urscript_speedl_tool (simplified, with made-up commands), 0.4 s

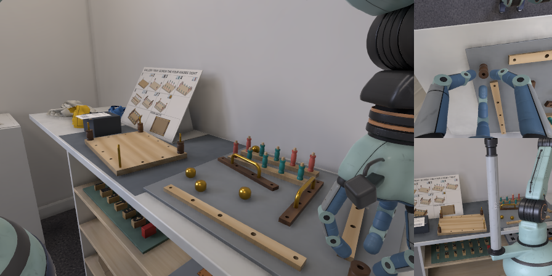R 205 216 238, 0 100 0, -17 0 99, 30, tips 0 -23 146, 20 11 146, -19 11 146. Base. Camera 284, 1 30 96, 100 -3 0

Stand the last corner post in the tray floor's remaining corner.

speedl(in_tool([0.000, 0.001, 0.051, 0.00, 0.00, 0.00]), a=5)
rq_move(201)
set_thumb([0.000, 0.000, 0.000])
set_index([0.000, 0.000, 0.000])
set_middle([0.000, 0.000, 0.000])
set_base([0.000, 0.000, 0.000])
